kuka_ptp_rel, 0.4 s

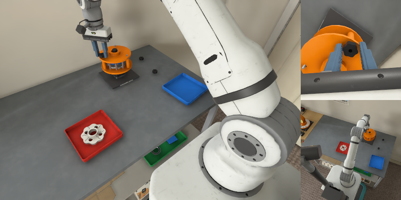R joints -5 45 75 0 60 -125, 705 51 152, -1 0 -100, 77 63 -1, 30. Torso joints 481. Base. Camera 44 282 541, 55 -43 -72, -61 -80 0

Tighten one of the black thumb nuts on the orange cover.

PTP_REL {A1 -0.03, A2 -0.26, A3 0.51, A4 -0.17, A5 -0.44, A6 24.87}
GRIP(0.4)
